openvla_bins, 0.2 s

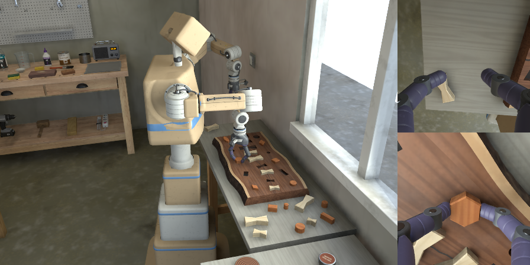R 198 133 1820, 3 88 47, -81 -25 53, 27, tips 0 -20 144, 0 23 145. L 204 -164 2161, 4 89 45, 34 41 -85, 40, tips 0 29 146, 0 -28 147. Base. Camera 996, -4 -89 -45

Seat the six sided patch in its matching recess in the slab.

130 122 126 128 128 128 10 128 99 145 128 169 157 128 128 128 128 128 128 81 128 128 128 128 128 128 128 128 128
